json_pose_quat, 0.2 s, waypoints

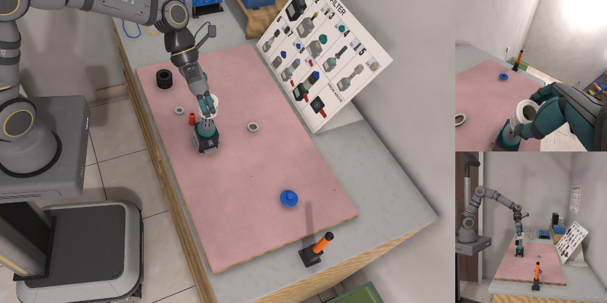R 505 40 190, 32 3 -95, 9 -100 0, 41, tips 13 12 104, 18 65 105, 3 66 105. Camera 420 -524 856, 14 53 -84, 99 -13 9
{"arm": {"position": [0.505, 0.040, 0.190], "rotation": [0.009, -0.986, -0.043, -0.164], "gripper": 0.041, "thumb": [0.013, 0.012, 0.104], "index": [0.018, 0.065, 0.105], "middle": [0.003, 0.066, 0.105]}}

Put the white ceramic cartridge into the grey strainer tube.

{"arm": {"position": [0.505, 0.040, 0.156], "gripper": 0.027, "thumb": [0.013, 0.023, 0.103], "index": [0.017, 0.059, 0.104], "middle": [0.004, 0.062, 0.105]}}
